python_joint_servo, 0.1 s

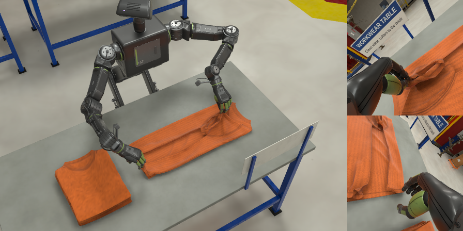R joints 65 42 -36 55 83 -84 -53, 604 -348 97, 1 1 -100, 58 82 1, 36, tips 15 21 124, 21 72 125, 4 72 125, -13 73 122, -27 75 109. L joints 88 56 -95 114 -139 61 -110, 546 209 102, 20 -1 -98, -98 5 -20, 0, tips 15 -49 121, 21 -54 125, 3 -56 125, -12 -50 122, -27 -52 109. Torso joints 354. Base. Camera 1625 -700 1721, -56 32 -77, 50 86 -1
right.servo_j([1.127, 0.727, -0.623, 0.965, 1.444, -1.466, -0.927])
right.gripper.move(0.036)
right.move_thumb(0.015, 0.021, 0.124)
right.move_index(0.021, 0.072, 0.125)
right.move_middle(0.004, 0.072, 0.125)
right.move_ring(-0.013, 0.073, 0.122)
right.move_little(-0.027, 0.075, 0.109)
left.servo_j([1.540, 0.974, -1.663, 1.992, -2.421, 1.060, -1.914])
left.gripper.move(0.000)
left.move_thumb(0.015, -0.049, 0.121)
left.move_index(0.021, -0.054, 0.125)
left.move_middle(0.003, -0.056, 0.125)
left.move_ring(-0.012, -0.050, 0.122)
left.move_little(-0.027, -0.052, 0.109)
torso.move(0.354)
base.move(0.000, 0.000, 0.000)

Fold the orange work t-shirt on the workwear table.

left.servo_j([1.474, 1.004, -1.697, 2.037, -2.556, 1.012, -1.842])
left.move_thumb(0.017, -0.059, 0.116)
left.move_index(0.020, -0.045, 0.121)
left.move_middle(0.004, -0.050, 0.122)
